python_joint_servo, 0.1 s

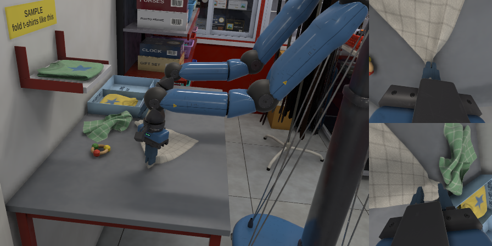R joints -12 27 61 2 -59 -69, 684 -75 868, 47 14 -87, 88 -20 44, 38. L joints 1 27 62 2 -86 -121, 610 217 850, 6 -3 -100, -86 50 -7, 2. Torso joints 756. Base. Camera 457 1141 1443, 5 -90 -43, -99 -8 7
right.servo_j([-0.215, 0.464, 1.070, 0.043, -1.026, -1.199])
right.gripper.move(0.038)
left.servo_j([0.017, 0.475, 1.084, 0.032, -1.495, -2.114])
left.gripper.move(0.002)
torso.move(0.756)
base.move(0.000, 0.000, 0.000)

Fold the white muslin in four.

right.servo_j([-0.211, 0.439, 1.160, 0.044, -1.092, -1.200])
left.servo_j([0.017, 0.475, 1.083, 0.032, -1.495, -2.114])
left.gripper.move(0.000)
